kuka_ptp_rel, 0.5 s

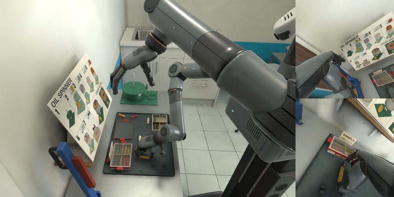R joints 44 58 -93 117 9 -78 123, 471 -178 27, 3 -1 -100, 88 -48 3, 34, tips 17 10 124, 26 78 125, 6 44 73, -13 40 65. L joints 119 42 -76 79 -92 88 -116, 534 -75 537, 0 0 -100, -100 0 0, 96, tips 17 13 122, 29 -106 123, 6 -107 125, -18 -107 121. Torso joints 757. Camera 592 439 859, -16 -79 -59, -98 18 3

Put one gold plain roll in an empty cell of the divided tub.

R: PTP_REL {A1 -1.55, A2 16.21, A3 -2.28, A4 8.39, A5 -8.91, A6 16.68, A7 -9.48}
R: GRIP(31.5)
L: PTP_REL {A1 -0.03, A2 0.03, A3 0.00, A4 -0.04, A5 0.01, A6 -0.03, A7 -0.07}
